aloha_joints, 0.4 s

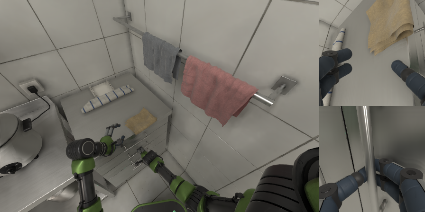R joints -36 5 68 -3 -53 7, 529 80 26, 75 43 -50, 44 25 86, 0, tips 0 -5 143, 12 0 144, -12 0 144. L joints 6 -10 135 30 -107 3, 504 154 348, 83 -34 -43, -53 -30 -79, 54, tips 0 36 145, 12 -35 147, -12 -35 147. Torso joints 556. Base. Head -8 48. Camera 112 -10 973, 66 -9 -75, -14 -99 0
[0.110, -0.171, 2.358, 0.532, -1.860, 0.059, 0.43, 0.000, 0.036, 0.145, 0.012, -0.035, 0.147, -0.012, -0.035, 0.147, -0.621, 0.079, 1.185, -0.044, -0.919, 0.126, 0.00, 0.000, -0.005, 0.143, 0.012, 0.000, 0.144, -0.012, 0.000, 0.144, 0.556, 0.000, 0.000, 0.000, -0.139, 0.838]

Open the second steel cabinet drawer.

[0.110, -0.174, 2.362, 0.532, -1.858, 0.058, 0.43, 0.000, 0.036, 0.145, 0.012, -0.035, 0.147, -0.012, -0.035, 0.147, -0.625, 0.047, 1.229, -0.046, -0.929, 0.129, 0.00, 0.000, 0.015, 0.130, 0.012, -0.016, 0.135, -0.012, -0.015, 0.135, 0.556, 0.000, 0.000, 0.000, -0.142, 0.838]
